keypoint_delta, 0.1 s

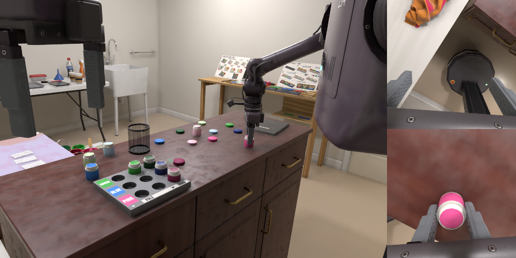R 238 394 1060, 0 100 1, 9 -1 100, 37. L -145 87 313, 0 100 0, 26 0 97, 110. Base. Camera 429, 1 32 95, 100 -3 0

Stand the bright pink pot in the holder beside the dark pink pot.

R498486498501500510499500490 L500500500500500500500500500 B500500500
